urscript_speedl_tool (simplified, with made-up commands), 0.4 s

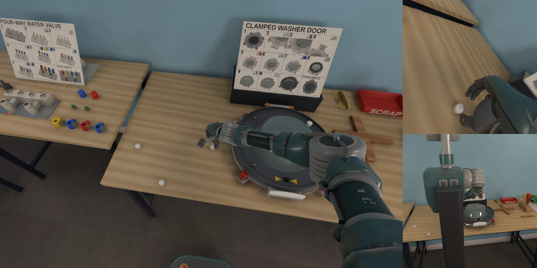R 51 751 477, 2 100 0, -37 1 93, 38, tips 15 20 125, 24 73 125, 7 74 125, -9 40 66, -21 39 60. Base. Camera 1606, 0 82 57, 100 0 0

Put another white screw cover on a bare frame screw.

speedl(in_tool([0.002, 0.003, 0.078, 0.00, 0.01, 0.00]), a=5)
rq_move(184)
set_thumb([0.000, 0.019, 0.000])
set_index([0.000, -0.011, 0.000])
set_middle([0.000, -0.013, 0.000])
set_ring([0.000, 0.000, 0.000])
set_little([0.000, 0.000, 0.000])
set_base([0.000, 0.000, 0.000])
